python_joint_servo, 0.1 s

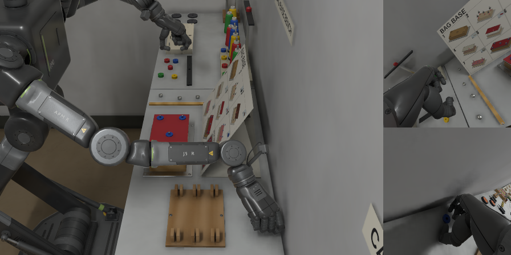R joints 55 16 -34 39 -3 -65 67, 675 -367 -3, 6 -8 -99, 64 -76 10, 19, tips 16 23 106, 17 71 108, 6 44 74, -10 40 66, -21 39 59. L joints 65 75 -61 132 56 -75 57, 407 289 193, 0 0 -100, -100 0 0, 21, tips 17 -22 106, 17 -72 107, 6 -44 74, -10 -40 66, -21 -39 60. Torso joints 313. Base. Camera 525 -1117 862, -4 81 -58, 100 3 -2
right.servo_j([0.967, 0.286, -0.587, 0.679, -0.053, -1.130, 1.170])
right.gripper.move(0.019)
right.move_thumb(0.016, 0.023, 0.106)
right.move_index(0.017, 0.071, 0.108)
right.move_middle(0.006, 0.044, 0.074)
right.move_ring(-0.010, 0.040, 0.066)
right.move_little(-0.021, 0.039, 0.059)
left.servo_j([1.127, 1.317, -1.071, 2.299, 0.980, -1.304, 0.993])
left.gripper.move(0.021)
left.move_thumb(0.017, -0.022, 0.106)
left.move_index(0.017, -0.072, 0.107)
left.move_middle(0.006, -0.044, 0.074)
left.move_ring(-0.010, -0.040, 0.066)
left.move_little(-0.021, -0.039, 0.060)
torso.move(0.313)
base.move(0.000, 0.000, 0.000)

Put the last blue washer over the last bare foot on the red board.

right.servo_j([0.967, 0.284, -0.589, 0.670, -0.055, -1.124, 1.172])
right.gripper.move(0.020)
right.move_thumb(0.016, 0.022, 0.107)
right.move_index(0.016, 0.071, 0.108)
right.move_ring(-0.009, 0.040, 0.066)
right.move_little(-0.021, 0.039, 0.058)
left.servo_j([1.127, 1.316, -1.071, 2.298, 0.981, -1.304, 0.993])
left.gripper.move(0.020)
left.move_index(0.017, -0.071, 0.107)
left.move_ring(-0.010, -0.040, 0.065)
left.move_little(-0.021, -0.039, 0.059)
